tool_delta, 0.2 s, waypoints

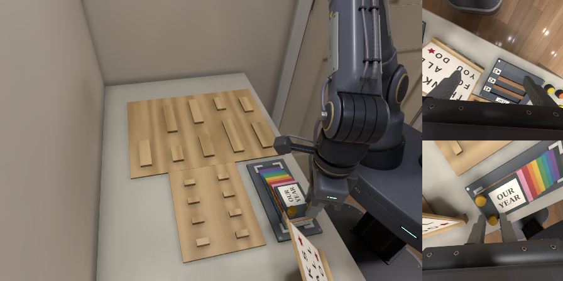R 213 483 315, 0 100 0, 19 0 98, 24. L 307 355 60, 0 100 0, 56 0 -83, 110. Base. Camera 551, 2 70 71, 100 -3 0

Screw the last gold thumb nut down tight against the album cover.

R500500501500500468488 B500500500
